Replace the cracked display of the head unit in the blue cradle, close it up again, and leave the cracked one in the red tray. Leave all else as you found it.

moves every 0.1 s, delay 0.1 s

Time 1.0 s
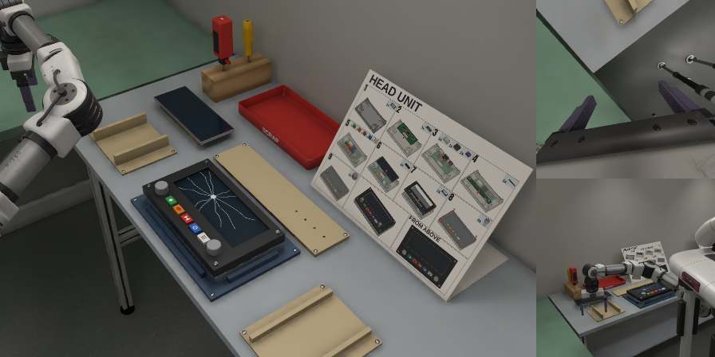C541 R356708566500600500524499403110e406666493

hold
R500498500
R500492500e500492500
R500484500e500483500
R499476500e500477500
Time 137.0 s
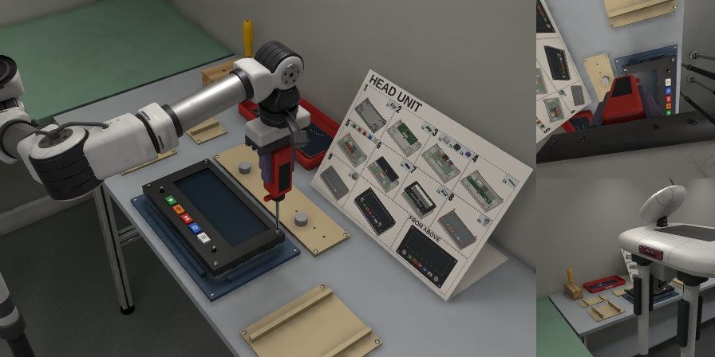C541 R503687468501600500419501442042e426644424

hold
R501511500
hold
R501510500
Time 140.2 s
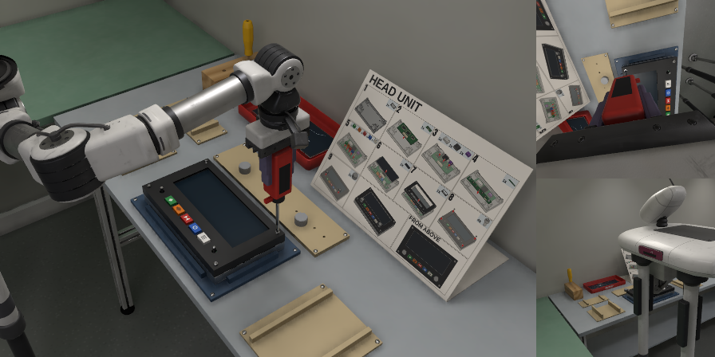C541 R503688468501600500420501440042e426645424

R501506500
R501502500
R501501500501499502500
R500500500501495501500
R500500500501493501500
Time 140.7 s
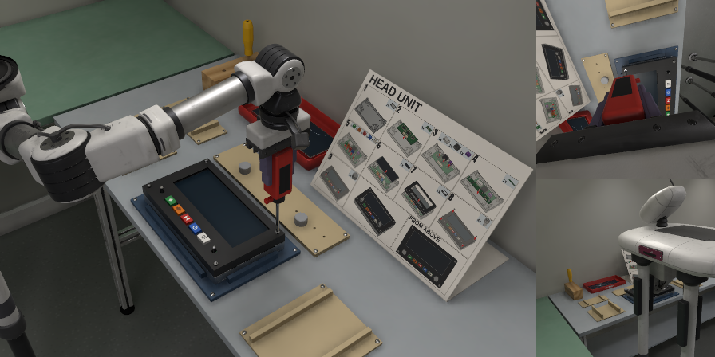C541 R503688468500600500421500439042e426645424

R499499500500493500500
R500499500500495501500
hold
hold
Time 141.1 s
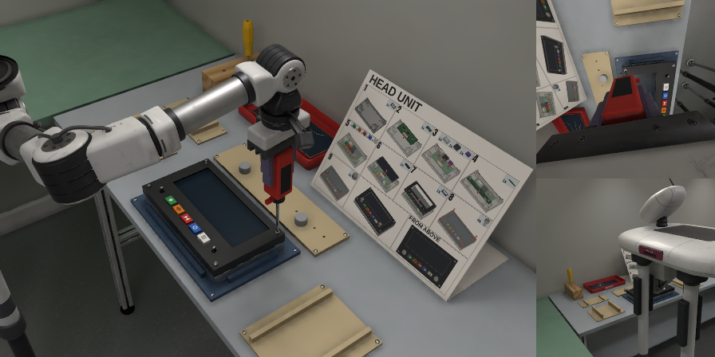C541 R504688467500600501427500432042e426645425

hold
R499492501
R498486502
R493484508500501500500
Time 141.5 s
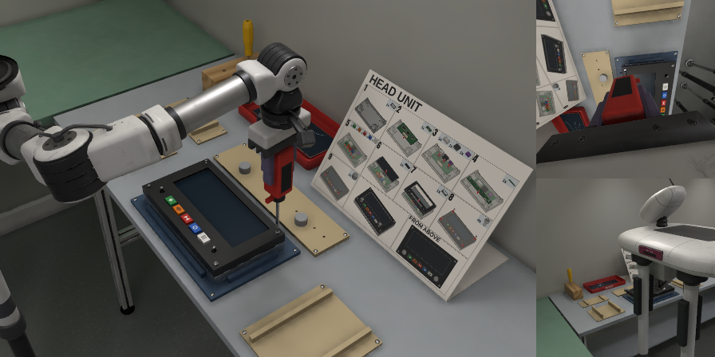C541 R503687468499600501427500432042e426645425

R488487516500502500500
R480491528500502500500
R472495538500502500500
R467498544500503500500
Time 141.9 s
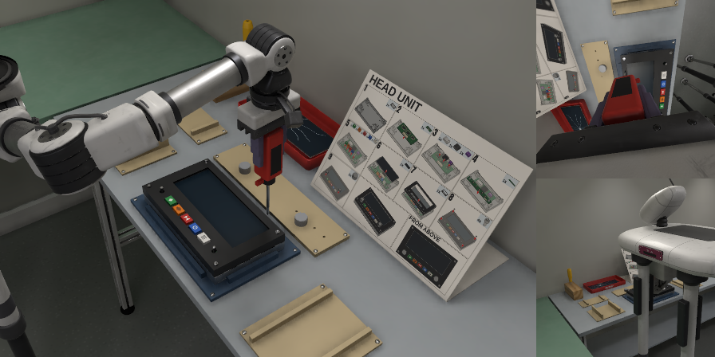C541 R497682476499600500425500434042e426642426

R466499547501503500500
R466500548501503500500
R466500547500503501500
R466499547500503501500
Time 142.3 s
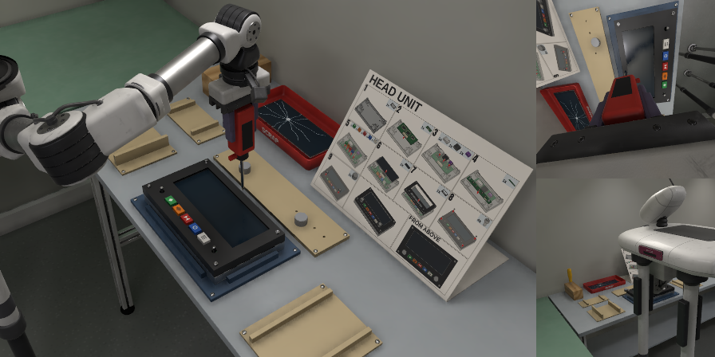C541 R482682498500600500422500438042e427638428

R465499547500503500500
R466499546501503500500e516500517
R468499543e518503518
R475501535501502501500e515501517
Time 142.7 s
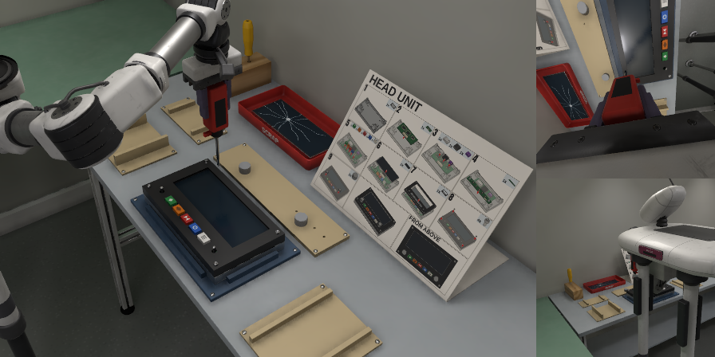C541 R470682515500600501420500441042e430636433

R482503526500502500500
R490502514
hold
hold
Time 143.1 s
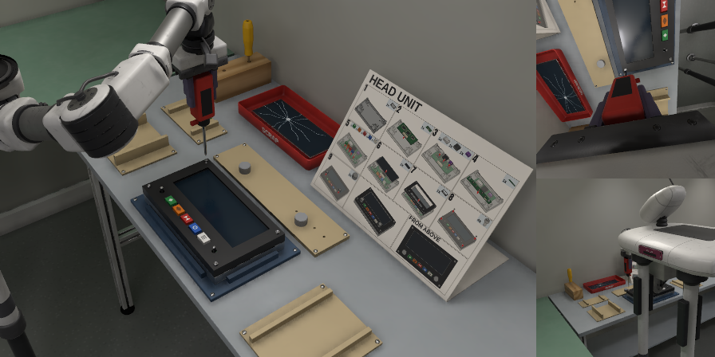C541 R464683524500600500419500442042e435635439

hold
R500502500
R499506501
R499510501
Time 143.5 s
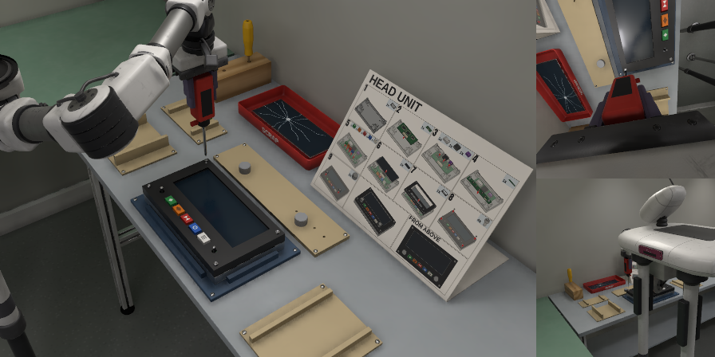C541 R464684524500600501419500442042e435635439

R499511500
R500511500
R499512500
hold
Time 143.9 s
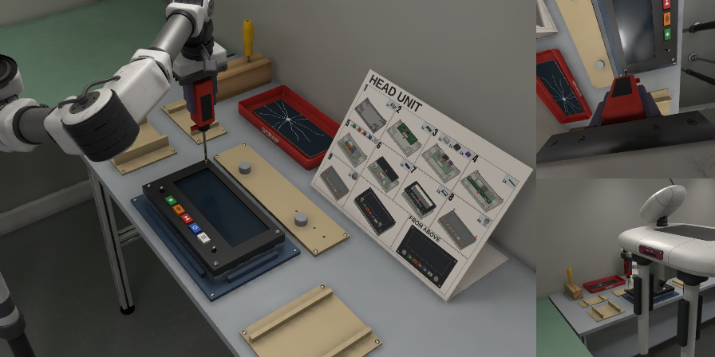C541 R464687524501600501418501442042e436637439

R500511500
R501510500
R500509500
hold
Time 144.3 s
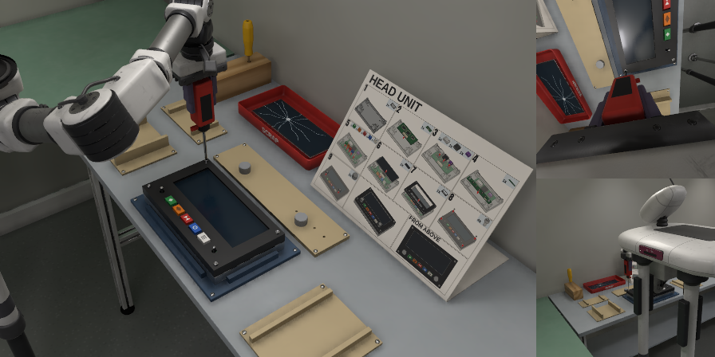C541 R464687524500600501419501442042e436637439

hold
hold
hold
R500508501
